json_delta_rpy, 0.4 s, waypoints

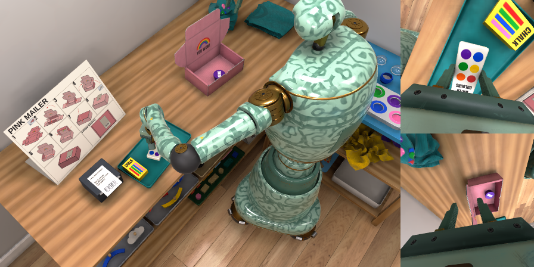R 616 -186 247, 1 31 -95, -100 1 -1, 45. L 387 479 59, 0 0 -100, 86 51 0, 55. Base. Camera -286 890 1341, 39 -38 -84, -69 -72 0

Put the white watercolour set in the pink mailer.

{"right": {"position": {"x": 0.2, "y": -0.1, "z": -0.3}}, "left": {"position": {"x": 37.9, "y": -139.5, "z": 33.5}, "rotation": {"roll": 0.1, "pitch": -0.1, "yaw": 14.2}, "grip": 0.48}}
